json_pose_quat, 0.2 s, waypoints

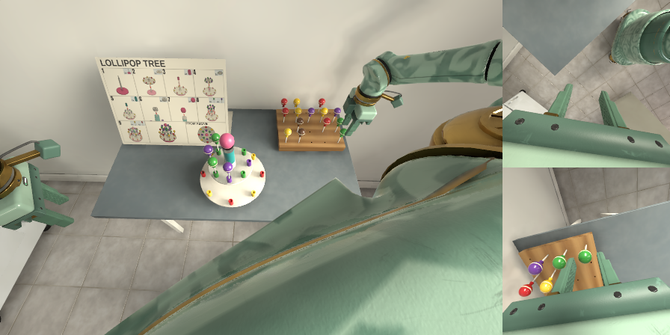R 310 -572 114, 0 0 -100, -82 58 0, 38. L 432 219 233, 0 0 -100, -100 -2 0, 48. Base. Head -33 60. Camera 103 -37 637, 42 -28 -86, -55 -83 0
{"right": {"position": [0.310, -0.572, 0.114], "rotation": [0.001, -0.460, 0.888, -0.002], "gripper": 0.038}, "left": {"position": [0.432, 0.219, 0.233], "rotation": [0.001, 0.715, -0.700, 0.001], "gripper": 0.048}, "base": [0.000, 0.000, 0.000], "head": [-0.583, 1.040]}

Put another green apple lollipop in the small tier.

{"right": {"position": [0.309, -0.572, 0.095]}, "head": [-0.580, 1.041]}
